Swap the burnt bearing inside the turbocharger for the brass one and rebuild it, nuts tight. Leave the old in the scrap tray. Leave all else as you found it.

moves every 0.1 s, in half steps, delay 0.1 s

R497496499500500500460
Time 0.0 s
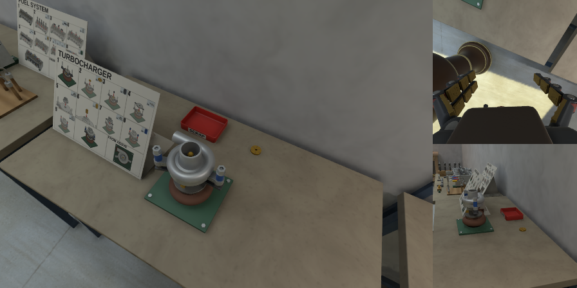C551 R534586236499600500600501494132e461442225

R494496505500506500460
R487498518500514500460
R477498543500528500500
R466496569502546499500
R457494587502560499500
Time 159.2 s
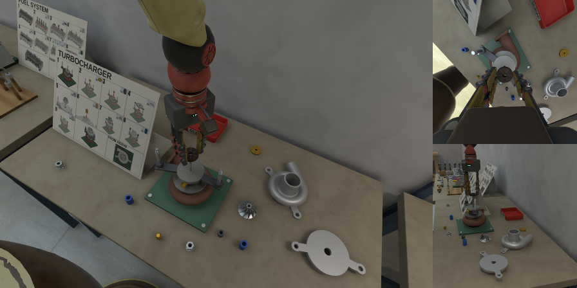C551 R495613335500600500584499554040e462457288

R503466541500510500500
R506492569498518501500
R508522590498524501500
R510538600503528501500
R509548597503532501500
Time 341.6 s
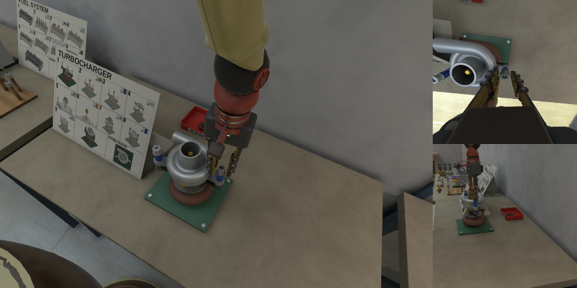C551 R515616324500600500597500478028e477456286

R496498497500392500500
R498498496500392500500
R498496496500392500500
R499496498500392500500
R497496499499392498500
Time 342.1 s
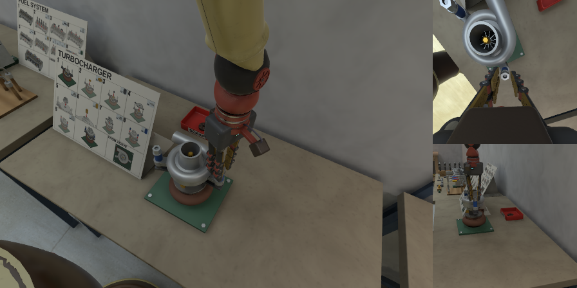C551 R515615324500600500571500570028e477456286

R496498497499392498500
R496496497500396500481
R499496498500424500500
R499496498502456499500
R497496499502480499500
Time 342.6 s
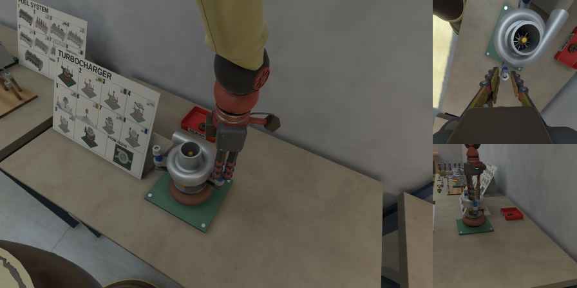C551 R515616324500600500495500600027e477456286

R496496497500494500500
hold
R496496497500502500491
R496496497500500500491
R496496497500508500500
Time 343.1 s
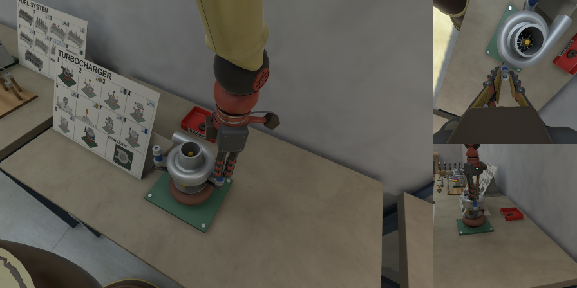C551 R515616324500600500490500600018e477456286

R496496497500544500500
R496496497500584500500
R496496497500604500500
R496496497500610500500
R498496496501610502500
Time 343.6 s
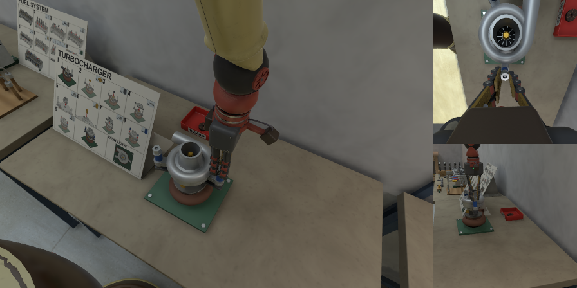C551 R515616325500600500549500587018e477456286

R498496496503610501500
R498496496502608499500
R496496497500608500500
R496496497500610500500
R496496497500610500500
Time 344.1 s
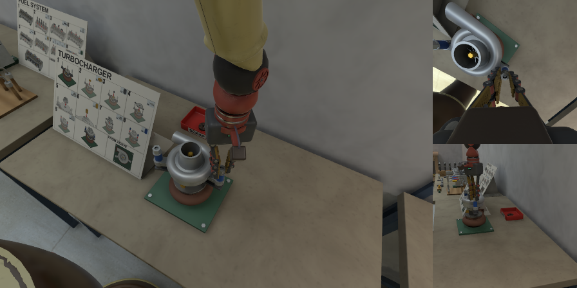C551 R515616325500600500599500515018e477456286

R496496497500608500500
R496496497501608502500
R496496497501608502500
R496496497500608500500
R496496497500608500500
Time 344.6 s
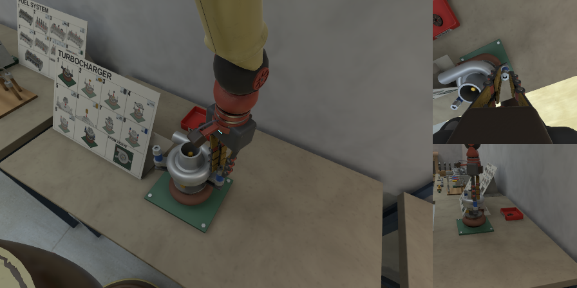C551 R515616325500600500566500425018e476456286

R496496497502608499500
R496496497502608499500
R496496497501608502500
R496496497501610502500
R496496497502610499500
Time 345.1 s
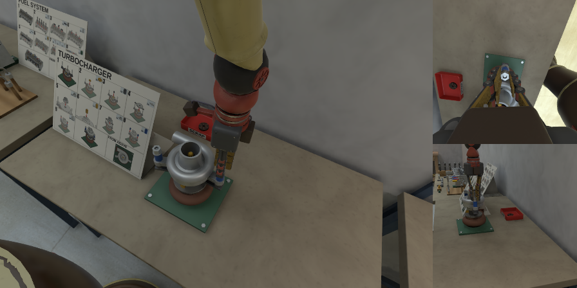C551 R515616325500600499473499404018e476457286

R496496497502608499500
R496496497502608499500
R496496497501608502500
R496496497501608502500
R496496497502608499500
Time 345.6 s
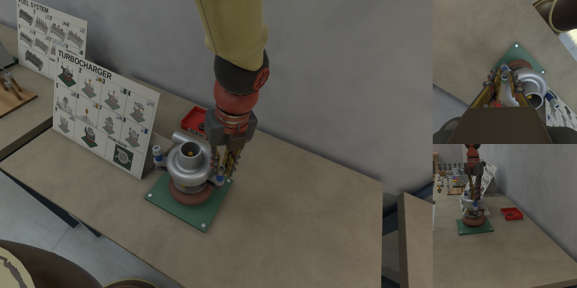C551 R515616324500600500402500481018e476457286

R496496497500604500510
R496496497500576500500
R496496497500544500500
R496496497500520500500
hold
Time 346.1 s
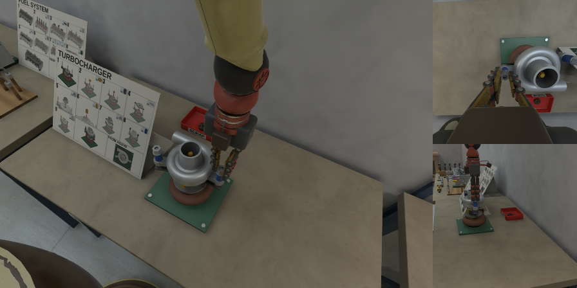C551 R515616324500600500412500547020e476457286

hold
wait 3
R499496498
hold
hold
R497496499500454500500
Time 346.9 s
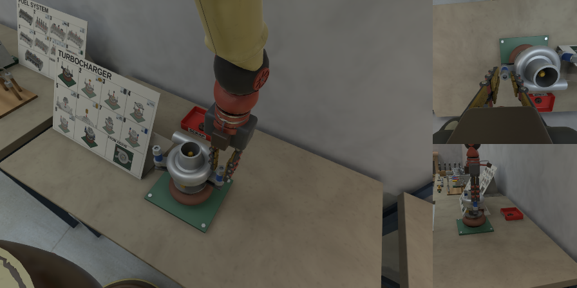C551 R515616324500600499412500548028e476457286

R497496499500408500500
R499498498500390500500
R498498496500390500500
R498496496500388500500
R497494499500388500500
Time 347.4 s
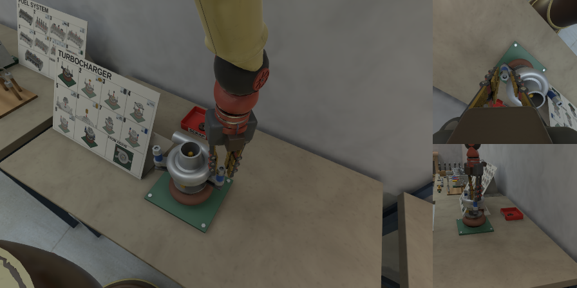C551 R515616324500600499406499467028e476457286

R497496499500388500500
R499496498500390500500
R499496498500390500500
R499496498500388500500
R496498497500388500500
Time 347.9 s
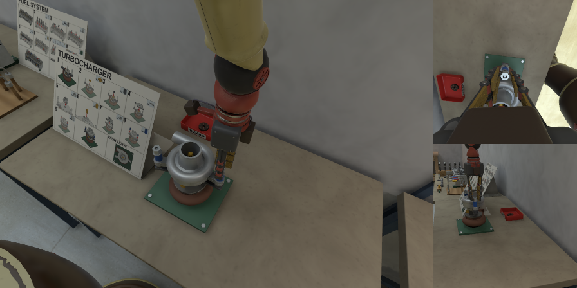C551 R515616325500600499469499405028e476457285

R496498497500388500500
R498496496500388500500
R499496498500390500500
R499496498500390500500
R496496497501388497500
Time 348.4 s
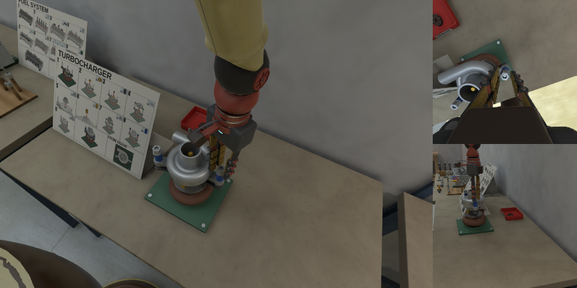C551 R515616324500600500566500425028e476457285

R496496497501388497500
R496496497500388500500
R499496498500388500500
R499498498500394500481
R499498498499424498500
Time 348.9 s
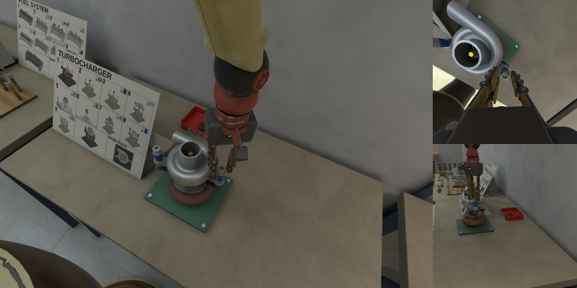C551 R515616324500600500596500528028e476457285

R499496498499456498500
R496496497500480500500
R496496497
hold
R497496499500500500491
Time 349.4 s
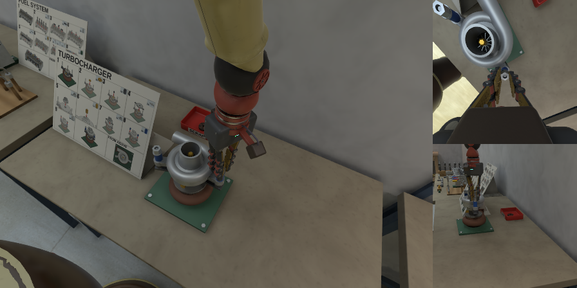C551 R515616324500600500584500555019e476457285

R497496499500500500491
R497496499500508500500
R497496499500546500500
R497496499500588500500
R497496499500608500500
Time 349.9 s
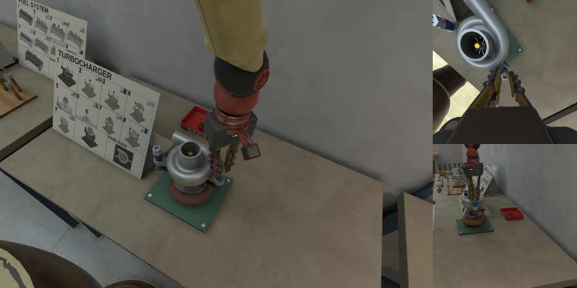C551 R515616324500600500594500535018e476457285

R499496498500610500500
R499496498502612499500
R499496498502612499500
R499496498500612500500
R499496498500612500500
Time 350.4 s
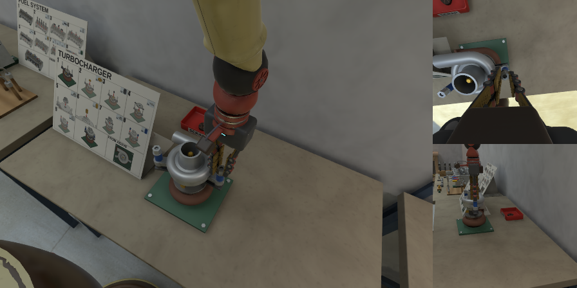C551 R515616324500600500578500438018e476457285

R499496498502612499500
R499496498502612499500
R499496498502612499500
R499496498502610499500
R499496498502610499500
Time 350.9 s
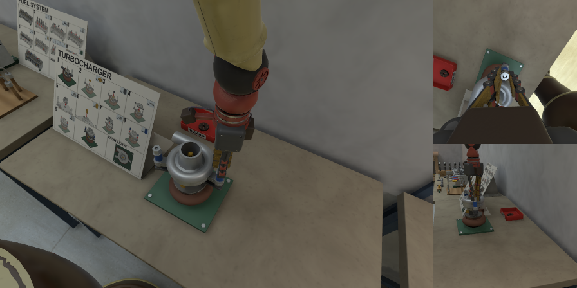C551 R515616325500600499487499401018e476458285

R498496496502612499500
R498496496502612499500
R498496496502612499500
R498496496502612499500
R498496496502612499500
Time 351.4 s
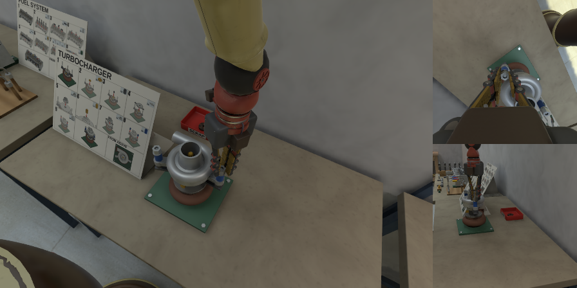C551 R515616325500600500408499460018e476458285

R498496496500612500500
R498496496500606500500
R498496496500580500500
R499496498502548499500
R499496498499522498500
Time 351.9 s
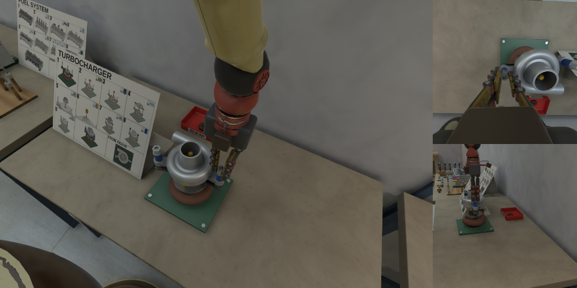C551 R515616324499600500410499543019e476458285

hold
hold
hold
R501496497500500500516
hold
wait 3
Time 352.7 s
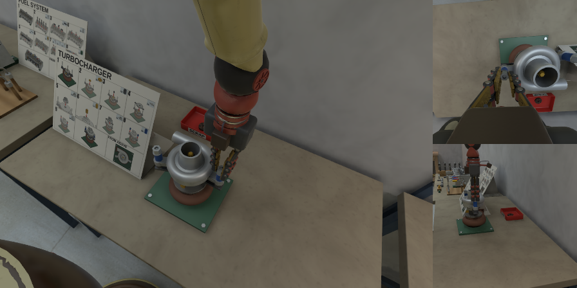C551 R515616325499600500412500548018e476458285

hold
hold
hold
hold
hold
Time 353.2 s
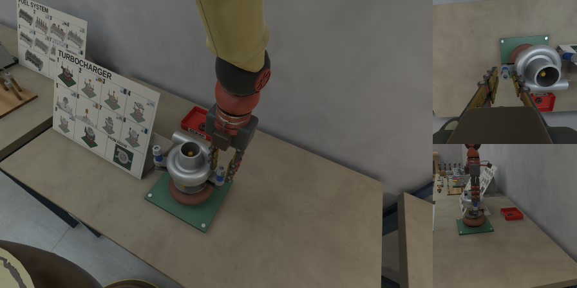C551 R515616324499600500413500548035e476458285

hold
R496482497
R496464497502500499535
R496436496
R490418489500500500500
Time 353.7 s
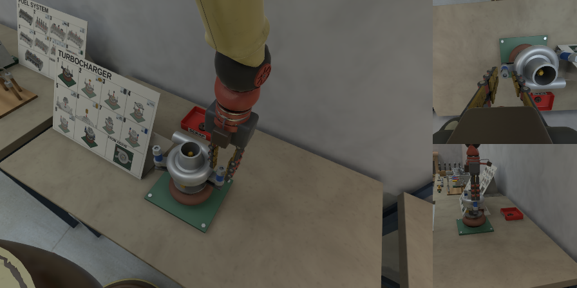C551 R515613325500600500412500548034e474456283

R480412479
R470418468
R464436460
R460452457
R466470464
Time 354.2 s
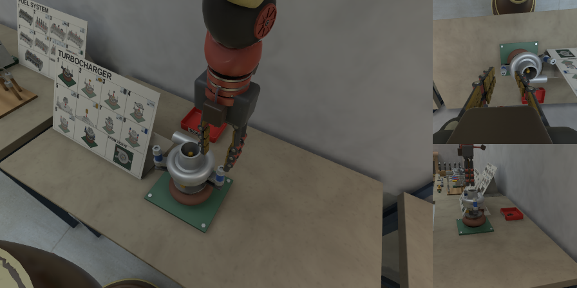C551 R510594320500600501412500548050e463442272

R475482472
R484490481
R489492488
R491494491
hold
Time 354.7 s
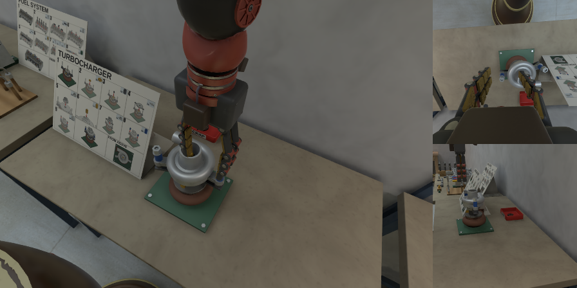C551 R504589312500600500412500548070e457438266

R496496496
hold
R496496497
hold
hold
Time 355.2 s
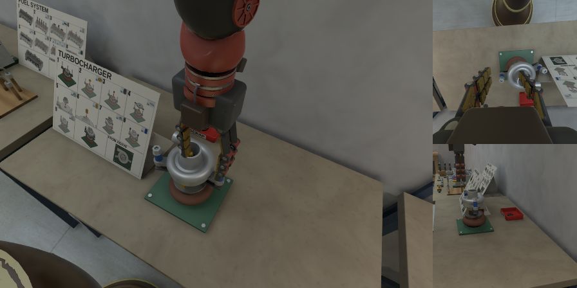C551 R503589312500600500412500548070e457437265

hold
hold
hold
hold
hold
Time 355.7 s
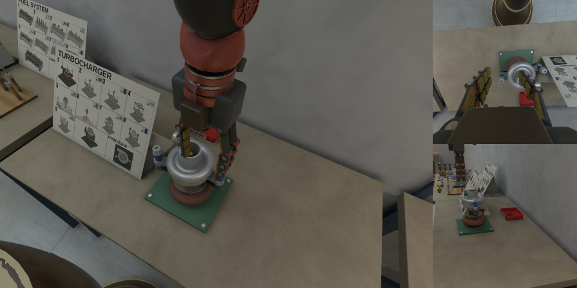C551 R503589312500600500412500548070e457437265

done
